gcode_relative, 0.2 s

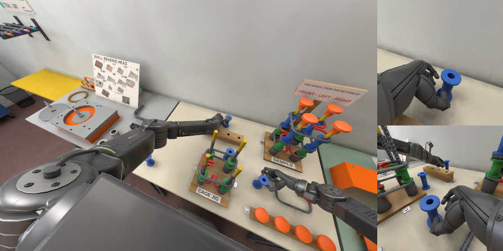R 408 -215 43, -33 64 -70, 89 46 0, 20, tips 13 16 91, 14 63 91, 5 37 63, -9 34 56, -18 33 50. L 694 26 40, 45 -61 -65, -80 -60 0, 21, tips 13 -16 91, 14 -63 91, 5 -37 62, -8 -34 55, -18 -33 50. Base. Camera 125 29 641, 58 25 -78, 40 -92 0

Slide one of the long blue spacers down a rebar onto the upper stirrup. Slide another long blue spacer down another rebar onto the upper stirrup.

T1 G91 G1 X-4.9 Y8.8 Z-2.5 A0.0 B0.0 C0.0 S20.7
T2 G91 G1 X6.0 Y-8.0 Z-2.9 A0.0 B0.0 C0.0 S21.2
